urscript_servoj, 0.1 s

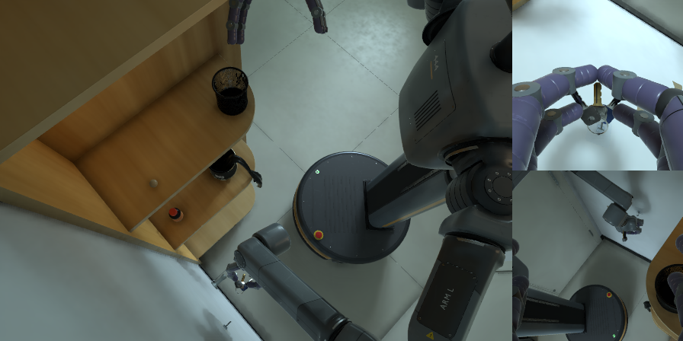R joints 63 54 -22 121 131 -90 87, 469 -73 1437, -14 80 -59, 95 -7 -31, 151, tips 22 -87 176, 22 87 176, -22 87 176, -22 -87 176. L joints 85 69 -119 107 -131 62 -142, 526 381 854, 27 30 -91, -93 34 -17, 0, tips 22 7 175, 22 -9 175, -22 -25 176, -22 26 175. Torso joints 769. Camera 493 406 2005, 1 -31 -95, -100 -4 0
servoj([1.0938, 0.9492, -0.3852, 2.1059, 2.2779, -1.5646, 1.5208]) # right
rq_move(0) # right
set_thumb([0.022, -0.087, 0.176]) # right
set_index([0.022, 0.087, 0.176]) # right
set_middle([-0.022, 0.087, 0.176]) # right
set_ring([-0.022, -0.087, 0.176]) # right
servoj([1.4768, 1.2036, -2.0705, 1.8677, -2.2797, 1.0766, -2.4774]) # left
rq_move(255) # left
set_thumb([0.022, 0.007, 0.175]) # left
set_index([0.022, -0.009, 0.175]) # left
set_middle([-0.022, -0.025, 0.176]) # left
set_ring([-0.022, 0.026, 0.175]) # left
set_torso([0.769])

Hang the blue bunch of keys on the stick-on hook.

servoj([1.0886, 0.9515, -0.3842, 2.1076, 2.2781, -1.5628, 1.5173]) # right
servoj([1.4228, 1.1170, -2.1284, 1.7678, -2.3418, 1.0328, -2.4674]) # left
set_thumb([0.022, 0.005, 0.174]) # left
set_index([0.022, -0.005, 0.174]) # left
set_middle([-0.022, -0.022, 0.175]) # left
set_ring([-0.022, 0.023, 0.174]) # left
set_torso([0.771])
